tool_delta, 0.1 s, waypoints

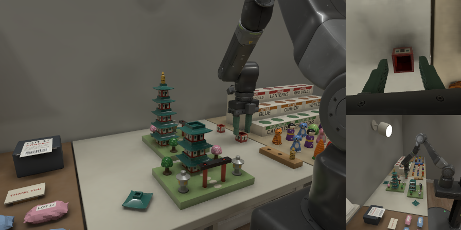R 262 290 816, 0 100 -1, 90 0 44, 46. Base. Camera 333, 0 26 96, 100 2 0

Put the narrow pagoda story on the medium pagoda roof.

R499500515499501500500
